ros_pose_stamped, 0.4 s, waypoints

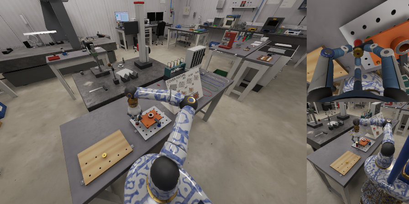R 450 -91 81, 1 -1 -100, -82 -58 0, 34, tips 0 -25 146, 22 13 146, -21 12 147. Base. Camera 5 100 686, 57 -45 -68, -62 -79 0
pose: {position: {x: 0.4500, y: -0.0905, z: 0.0808}, orientation: {x: 0.889, y: -0.459, z: 0.004, w: 0.002}}
gripper: {position: 0.0339}
thumb: {thumb_x: 0.0000, thumb_y: -0.0246, thumb_z: 0.1463}
index: {index_x: 0.0221, index_y: 0.0127, index_z: 0.1464}
middle: {middle_x: -0.0214, middle_y: 0.0123, middle_z: 0.1465}
base: {forward: 0.0000, left: 0.0000, turn_left: 0.000}

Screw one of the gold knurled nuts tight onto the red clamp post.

pose: {position: {x: 0.4501, y: -0.0903, z: 0.0811}, orientation: {x: 0.892, y: -0.453, z: 0.005, w: 0.001}}
gripper: {position: 0.0294}
thumb: {thumb_x: 0.0000, thumb_y: -0.0216, thumb_z: 0.1463}
index: {index_x: 0.0191, index_y: 0.0112, index_z: 0.1463}
middle: {middle_x: -0.0184, middle_y: 0.0109, middle_z: 0.1465}
base: {forward: 0.0002, left: -0.0004, turn_left: 0.001}
